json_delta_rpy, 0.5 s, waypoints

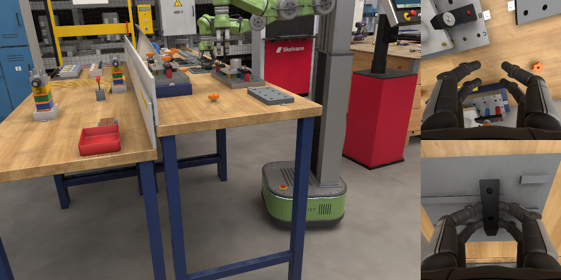R 558 -262 907, 0 0 -100, 97 26 0, 23, tips 19 -20 145, 18 19 145, -18 19 145, -18 -20 145. L 481 301 1059, 0 0 -100, 0 100 0, 36, tips 18 26 147, 18 -26 147, -18 -26 147, -18 26 147. Base. Camera 542 1795 1225, 1 -93 -37, -100 1 -4

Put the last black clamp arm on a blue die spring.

{"right": {"position": {"x": 0.0, "y": 1.1, "z": 33.6}, "rotation": {"roll": -0.5, "pitch": 0.3, "yaw": 1.0}, "grip": 0.07, "thumb": {"thumb_x": 0.0, "thumb_y": 28.8, "thumb_z": -14.3}, "index": {"index_x": 0.0, "index_y": -39.4, "index_z": -23.1}, "middle": {"middle_x": 0.0, "middle_y": -39.8, "middle_z": -23.1}, "ring": {"ring_x": 0.0, "ring_y": 40.0, "ring_z": -23.4}}, "left": {"position": {"x": 0.6, "y": -0.2, "z": -0.2}, "grip": 0.29, "thumb": {"thumb_x": 0.0, "thumb_y": 0.4, "thumb_z": 0.2}, "index": {"index_x": 0.0, "index_y": -0.7, "index_z": 0.3}, "middle": {"middle_x": 0.0, "middle_y": -0.3, "middle_z": 0.1}, "ring": {"ring_x": 0.0, "ring_y": 0.3, "ring_z": 0.1}}, "base": {"forward": 0.1, "left": 0.0, "turn_left": 0.0}}
